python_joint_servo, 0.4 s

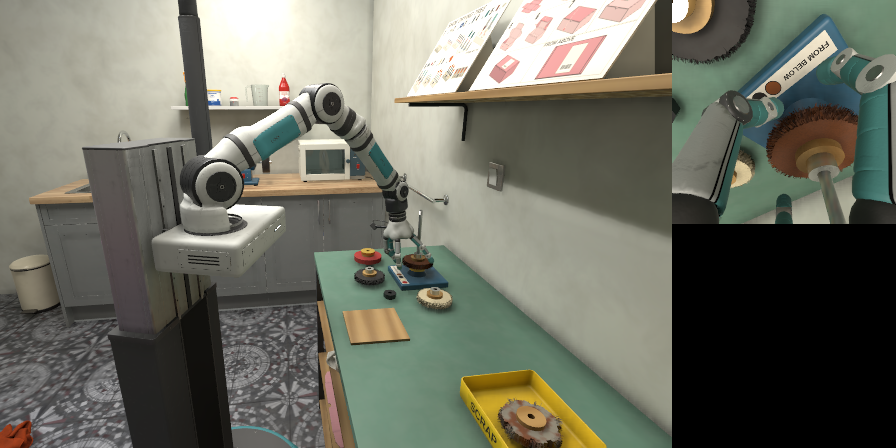R joints -48 54 84 -6 36 39, 503 464 900, 12 4 -99, 97 23 13, 142, tips 0 -14 147, 51 -16 146, 66 90 134, -65 90 134, -51 -17 147. Torso joints 784. Base. Camera 493 -767 1413, -17 94 -30, 98 18 0
arm.servo_j([-0.831, 0.948, 1.458, -0.104, 0.622, 0.678])
arm.gripper.move(0.142)
arm.move_thumb(0.000, -0.014, 0.147)
arm.move_index(0.051, -0.016, 0.146)
arm.move_middle(0.066, 0.090, 0.134)
arm.move_ring(-0.065, 0.090, 0.134)
arm.move_little(-0.051, -0.017, 0.147)
torso.move(0.784)
base.move(0.000, 0.000, 0.000)

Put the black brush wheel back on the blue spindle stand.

arm.servo_j([-0.896, 0.763, 1.699, -0.126, 0.579, 0.769])
arm.gripper.move(0.141)
arm.move_index(0.051, -0.017, 0.146)
arm.move_middle(0.065, 0.090, 0.134)
arm.move_little(-0.050, -0.017, 0.147)
